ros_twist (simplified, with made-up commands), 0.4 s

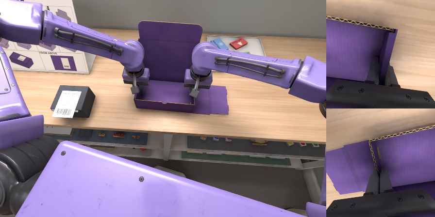R 489 -1 898, 0 0 -100, -18 98 0, 7. L 447 225 885, 0 1 -100, -18 98 1, 13. Base. Head 17 63. Camera 110 18 1459, 43 13 -89, 29 -96 0

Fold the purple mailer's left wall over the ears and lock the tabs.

right_twist: {linear: {x: 0.000, y: 0.000, z: 0.000}, angular: {x: 0.00, y: 0.00, z: 0.00}}
right_gripper: {position: 0.000}
left_twist: {linear: {x: 0.032, y: 0.008, z: 0.007}, angular: {x: 0.15, y: -0.83, z: 0.00}}
left_gripper: {position: 0.011}
cmd_vel: {linear: {x: 0.000, y: 0.000}, angular: {z: 0.000}}
head: {pan: 0.00, tilt: 0.00}
